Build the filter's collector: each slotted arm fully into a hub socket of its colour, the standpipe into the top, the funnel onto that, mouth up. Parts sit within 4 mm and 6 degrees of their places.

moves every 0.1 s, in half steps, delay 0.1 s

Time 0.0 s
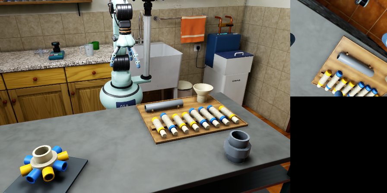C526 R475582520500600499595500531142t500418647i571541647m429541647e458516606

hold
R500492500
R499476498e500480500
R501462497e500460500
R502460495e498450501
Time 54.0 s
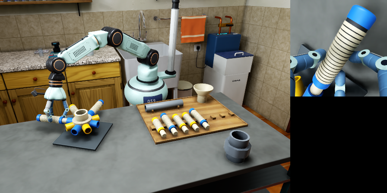C526 R391631463490593466523535591037t500469646i521514645m482515645e454552548

R537502490m507491496
R532500493
R524500494
hold
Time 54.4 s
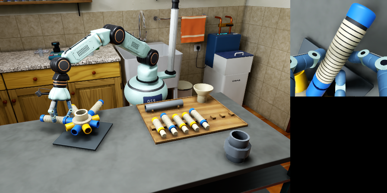C526 R396631462490593466523536590036t500469646i520513645m482515645e457550548

Rt500514495m507490495
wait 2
R504502498500500500500t500507498i495496498m503495498
R500500500t500499500i499500500m500500501
R500500500t500498500i502501500m498501500
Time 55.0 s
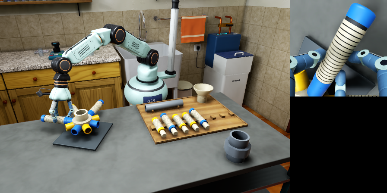C526 R396631462490593466524536590037t500469646i520514645m481515645e457550548

R502498499t500496500i504502500m497502500
R502488504t500494500i508504500m491503500
R504470509i510504501m488503501
R509436511500496500500t500499500i508502501m490502501
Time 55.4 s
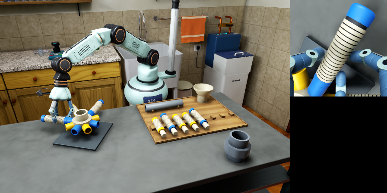C526 R397629463490594466523535591048t500463647i525517645m476518645e457548549

R517410510500488500500i504501501m495500501
R536408508502468499500
R559422505502446499500
R581452501502426499500
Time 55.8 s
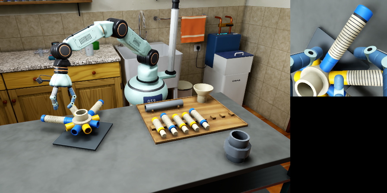C526 R403611465496594465507535593057t500463647i531518646m469518646e461540553

R597482503504414498500
R604496502504406498500
R606500502502404499500
R607502501503404501500
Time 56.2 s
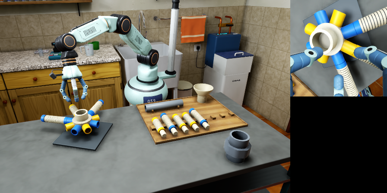C526 R427606466519594473441533574056t500463647i531518646m469518646e467537553

R608502503503404501500
R607502501503404501500
R607504501503406501500
R609510500503406501500
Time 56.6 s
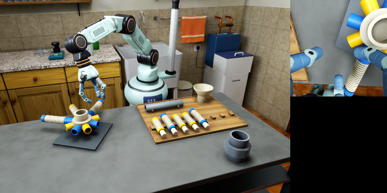C526 R452607467529595493406530516056t500463647i531518646m469518646e474538548

R608514503503406501500
R610516502501404502500
R610520502500404500500
R608522503500406500500
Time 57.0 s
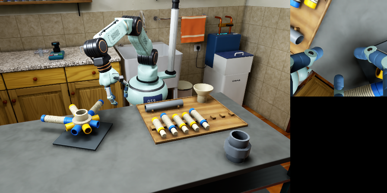C526 R476610469524596514418528450056t500463647i531518646m469518646e486540542

R608522503498406501500
R611522504498406501500
R613522505498406501500
R609524505498408501500
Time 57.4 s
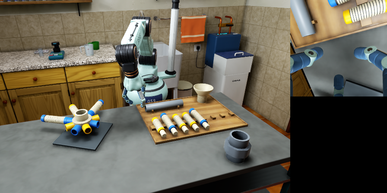C526 R497615470510596524463526411056t500463647i531518646m469518646e501540540

R611524504497406499500
R609522505497406499500
R607522505497406499500
R610522506497406497500
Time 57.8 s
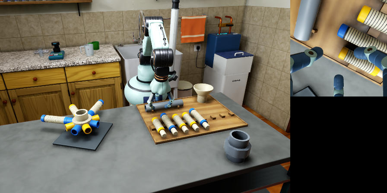C526 R520620471492597523532525409056t500463647i531518646m469518646e516540541

R608522507497408497500
R608522507497406497500
R607522505498408496500
R605522506498408496500
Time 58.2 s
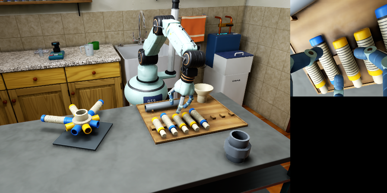C526 R544625473480597511585522452056t500463647i531518646m469518646e529540545

R604522507498408496500
R590516506501420497500
R571512504501438497500
R545508502498462496500
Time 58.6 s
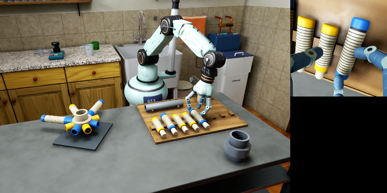C526 R566629474479598498597521513056t500463647i531518646m469518646e539541548

R522504501499480498500
hold
hold
hold
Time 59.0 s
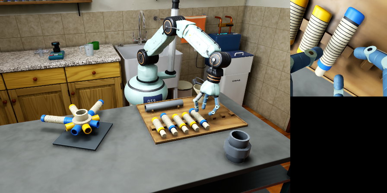C526 R570630474481598494594520526056t500463647i531518646m469518646e540541548

R497510499
R496522500
R493532499
R493534499
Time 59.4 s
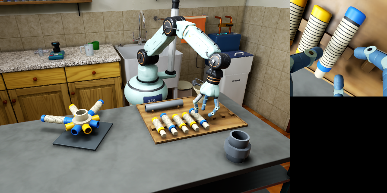C526 R570633474481598494594520526056t500463647i531518646m469518646e540542547

R493532499
R495528498
R497518499
R498510501
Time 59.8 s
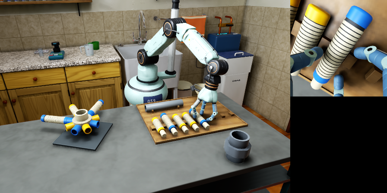C526 R568640474481598494595520526056t500463647i531518646m469518646e540544546

R498504501
hold
hold
hold
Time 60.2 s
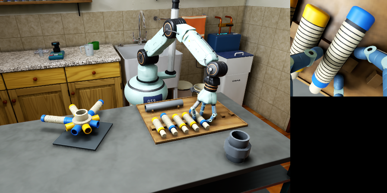C526 R568640474481598494595520526056t500463647i531518646m469518646e540544546

R500502500499500503500t500512500i490494500m509494500
R499502498498500505500
R500502500498500505500t500512500i490494500m510494500
R500502500498500505500t500502499i498498499m502498499
Rt500507496i492494496m508495496
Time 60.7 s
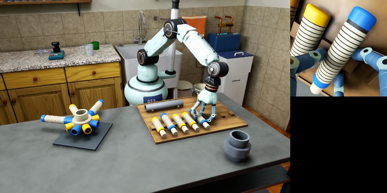C526 R568640474478597493594524525045t500470648i526516648m474516648e541544546

R500502500499500503500t500512494i485491492m515491492
R497488499499500503500t500513495i484490493m515490493
R495470498501502502500t500515495i484490493m514490494
R479438492501512497500m512490495
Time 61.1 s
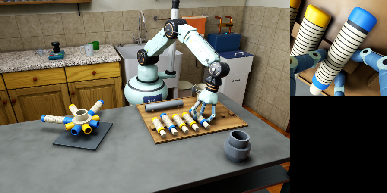C526 R567637473475597493593526525040t500470646i522515646m477515645e541544547

R459416485500526496500t500514495m513490495
R424420477500544491500
R396446467501560488500
R378474460499572487500
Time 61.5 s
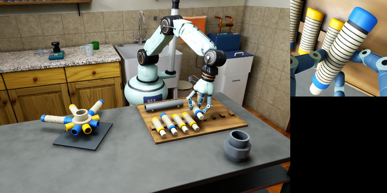C526 R552622468481598500598519495039t500471646i522515645m478515645e531539546

R370492457497578488500
R369500459496578486500
R371500460493576488500
R367498460489576490500
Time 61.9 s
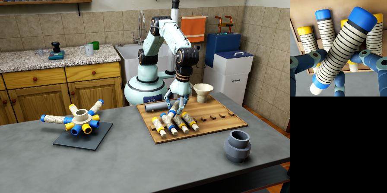C526 R527621460492600505583510446039t500471646i522515645m478515645e515541540

R369500461490576491500
R369502459488578492500
R369502459487578495500
R371498460486576498500
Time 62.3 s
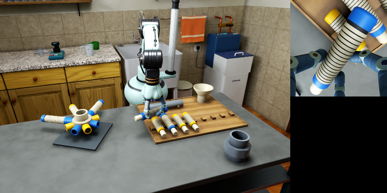C526 R495621450501600498532498405039t500471646i522515645m478515645e500544536

R376500463484574498500
R391500467485564500500
R414500472490552502500
R447500484495532502500
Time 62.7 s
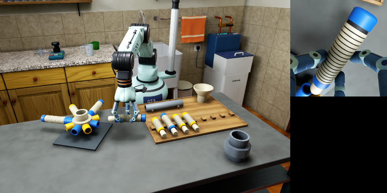C526 R473621443499599489488489401039t500471646i521515645m478515645e490550534

R474500492496516502500
R492498497
hold
R500500500
